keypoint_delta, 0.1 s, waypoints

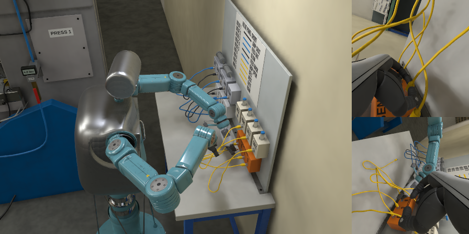R 147 984 1044, 46 88 6, -14 0 99, 12, tips 17 28 106, 18 66 107, 6 43 74. L 262 1175 1240, 44 90 5, -11 0 99, 2, tips 17 -35 106, 19 -58 108, 6 -45 62. Base. Camera 1245, -1 61 79, 100 2 0

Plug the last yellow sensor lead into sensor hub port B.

R499500500t500500500i500500500m499500500 L508502496501500496499500504t501491496i501509496m500500500 B500500500
